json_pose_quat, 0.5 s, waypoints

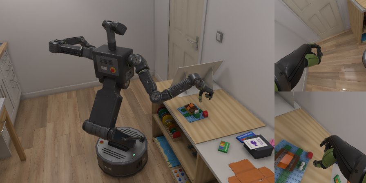R 87 -732 162, -2 -2 -100, 75 -67 0, 41, tips 15 9 124, 15 84 125, 6 44 71, -10 40 62, -21 39 57. L 276 422 232, 2 0 -100, -92 39 -1, 0, tips 33 -78 94, 29 -110 121, 5 -41 64, -9 -38 59, -22 -37 54. Base. Camera -1362 -1016 1118, 73 43 -52, 48 -87 -5
{"right": {"position": [0.087, -0.732, 0.162], "rotation": [0.005, 0.913, 0.408, -0.013], "gripper": 0.041, "thumb": [0.015, 0.009, 0.124], "index": [0.015, 0.084, 0.125], "middle": [0.006, 0.044, 0.071], "ring": [-0.010, 0.040, 0.062], "little": [-0.021, 0.039, 0.057]}, "left": {"position": [0.276, 0.422, 0.232], "rotation": [0.008, -0.551, 0.835, -0.003], "gripper": 0.000, "thumb": [0.033, -0.078, 0.094], "index": [0.029, -0.110, 0.121], "middle": [0.005, -0.041, 0.064], "ring": [-0.009, -0.038, 0.059], "little": [-0.022, -0.037, 0.054]}, "base": [0.000, 0.000, 0.000]}

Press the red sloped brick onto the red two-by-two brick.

{"right": {"position": [0.079, -0.651, 0.184], "rotation": [0.002, 0.913, 0.409, -0.011], "gripper": 0.040, "index": [0.015, 0.085, 0.125], "middle": [0.006, 0.044, 0.073], "ring": [-0.010, 0.040, 0.065], "little": [-0.021, 0.039, 0.059]}, "left": {"thumb": [0.033, -0.078, 0.095], "index": [0.029, -0.109, 0.121], "middle": [0.005, -0.041, 0.063], "little": [-0.022, -0.038, 0.055]}}
